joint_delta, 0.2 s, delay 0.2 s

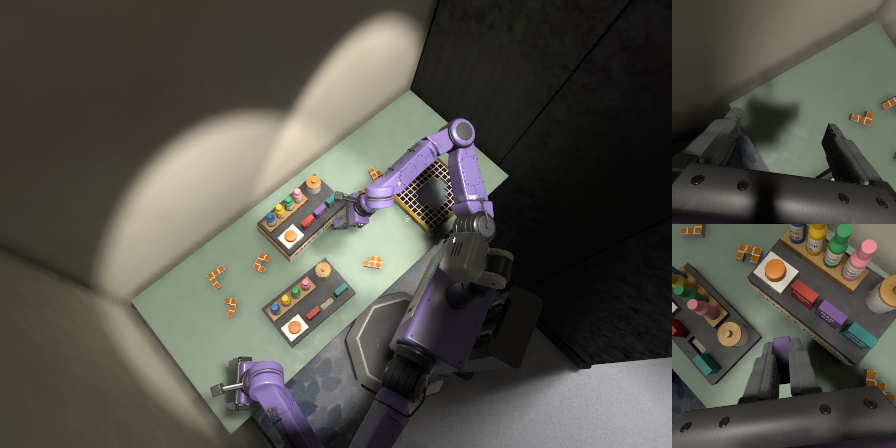R joints 114 54 85 129 66 84 20, 446 -91 193, 42 27 -87, 56 -83 1, 17. L joints 154 92 54 117 35 121 10, 459 471 244, 43 25 -87, 50 -87 0, 94. Torso joints 706. Base. Camera 264 386 1444, 14 -34 -93, -87 -48 5

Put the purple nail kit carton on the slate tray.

R476318532460524447527498 L500500500500501500500501 B500500500
